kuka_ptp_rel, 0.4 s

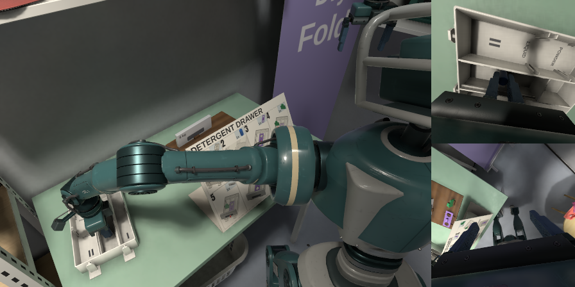R joints 144 4 -126 59 -31 99 -138, 467 -45 413, 0 0 -100, 0 -100 0, 110. L joints 45 124 -105 75 137 -52 52, 6 731 37, 0 0 -100, 85 53 0, 18. Torso joints 388. Base. Camera -355 325 761, 72 9 -69, 8 -100 -5

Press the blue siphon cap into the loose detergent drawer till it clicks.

R: PTP_REL {A1 -0.08, A2 -0.42, A3 0.05, A4 -0.43, A5 0.05, A6 0.19, A7 0.08}
L: PTP_REL {A1 1.18, A2 -1.43, A3 -1.80, A4 -1.15, A5 0.34, A6 0.75, A7 -0.48}
L: GRIP(0.4)
